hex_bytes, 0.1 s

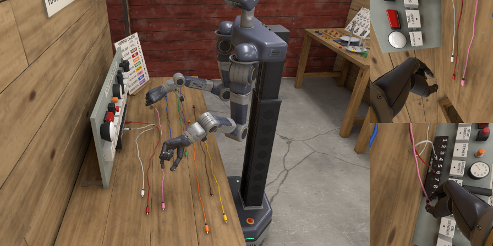R -220 819 1565, -65 64 41, -53 1 -85, 1, tips 16 35 124, 17 58 125, 6 44 63, -10 43 55, -22 42 50. L -69 761 913, -28 65 -71, 93 0 -37, 13, tips 15 -27 124, 15 -66 125, 6 -44 74, -10 -40 66, -21 -39 60. Base. Camera 1733, 0 52 85, 100 0 0

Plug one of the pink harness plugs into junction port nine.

7BD8578417507F8778FFF800800800800800800800800800800800800800800800800800800800800800DE6800800800800800800800800800800800800800800800800800800
